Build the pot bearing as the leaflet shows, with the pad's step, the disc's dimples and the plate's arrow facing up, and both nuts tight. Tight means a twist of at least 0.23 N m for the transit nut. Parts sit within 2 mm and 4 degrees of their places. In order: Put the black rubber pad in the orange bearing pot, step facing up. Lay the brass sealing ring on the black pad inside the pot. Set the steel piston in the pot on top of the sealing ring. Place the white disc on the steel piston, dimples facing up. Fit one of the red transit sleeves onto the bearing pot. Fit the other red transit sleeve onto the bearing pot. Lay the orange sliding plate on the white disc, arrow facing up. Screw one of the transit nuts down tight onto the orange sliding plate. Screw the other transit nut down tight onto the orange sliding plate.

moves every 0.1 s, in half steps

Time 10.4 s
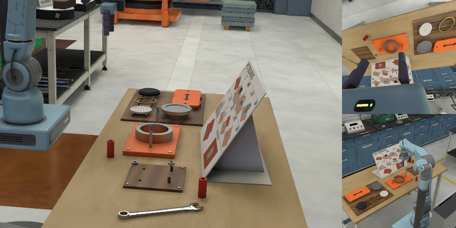C518 R455583709500600500508500600072e379528737

hold
R505508517
R509520543
R516532568
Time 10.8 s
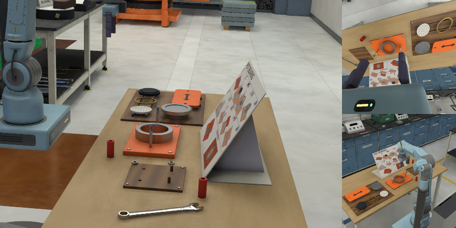C518 R456585715500600500508500600072e379528737

R518542584
R522550592
R521550590
R522552592
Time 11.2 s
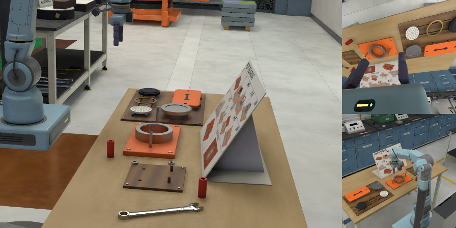C518 R461596735500600500508500600072e382528739

R520552592
R520552592
R521552590
R521554590
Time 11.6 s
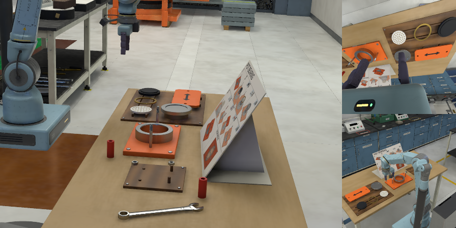C518 R465608754500600500508500600072e389529741

R521554590
R519554590
R519552588
R521552588
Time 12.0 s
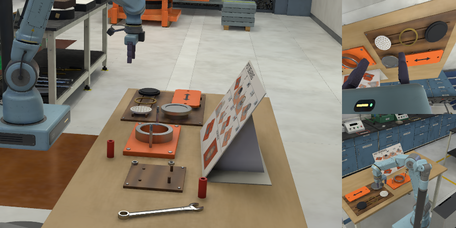C518 R469619774500600500508500600072e401532746

R521556590
R519558588
R519556588
R519556588
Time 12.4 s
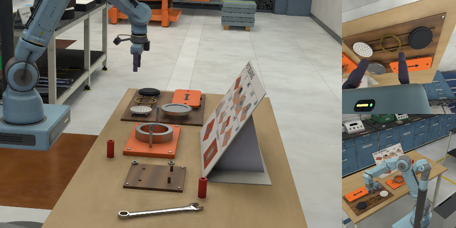C518 R474632793499600500508500600072e415538755

R521556586
R519558586
R520560584
R516558572
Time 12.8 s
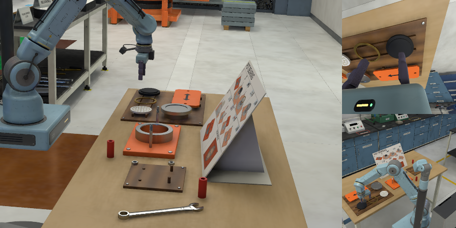C518 R478643810499600500508500600072e426548767

R514550557
R508534537
R502514514
hold
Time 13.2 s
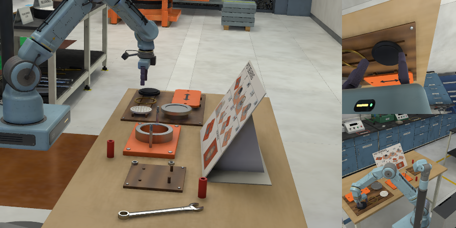C518 R479651819500600500508500600072e431554774

hold
R502504500
R502520498
R503534493
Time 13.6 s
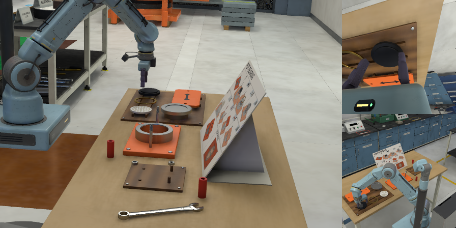C518 R480654818500600500508500600072e432554774

R503534493
R502524498
R500516500
R500512500
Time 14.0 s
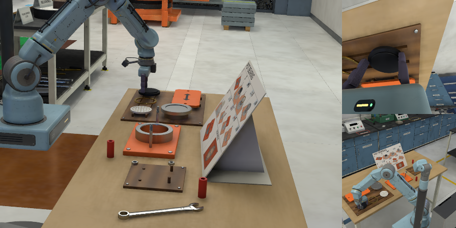C518 R480659818500600500508500600072e434557775

hold
hold
R500502500500500500490
R500502500500500500492
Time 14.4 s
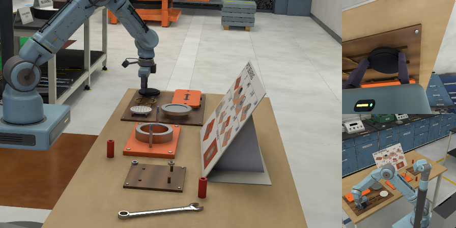C518 R480659818500600500508500600069e434557776

hold
R500500500500500500492
hold
hold
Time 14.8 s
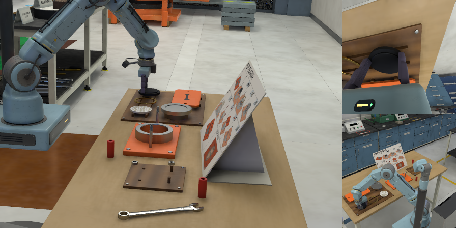C518 R480659818500600500508500600067e434557776

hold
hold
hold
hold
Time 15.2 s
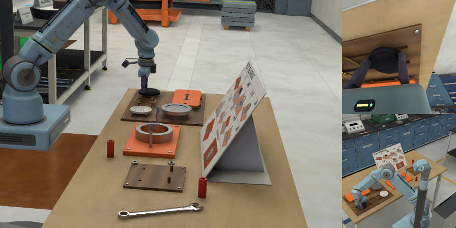C518 R480659818500600500508500600066e434557776

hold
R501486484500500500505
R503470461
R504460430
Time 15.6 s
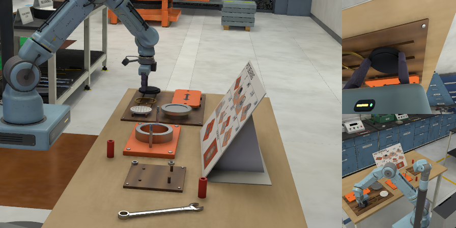C518 R481655812500600500508500600067e433554772

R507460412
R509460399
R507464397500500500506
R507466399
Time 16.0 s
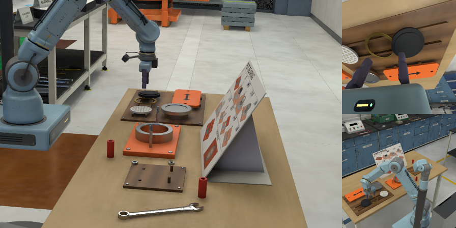C518 R482647790500600500508500600064e428546759

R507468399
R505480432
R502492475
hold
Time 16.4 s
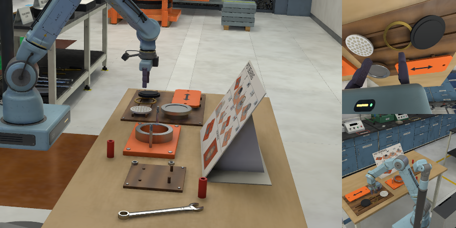C518 R483643779500600500508500600064e425543752

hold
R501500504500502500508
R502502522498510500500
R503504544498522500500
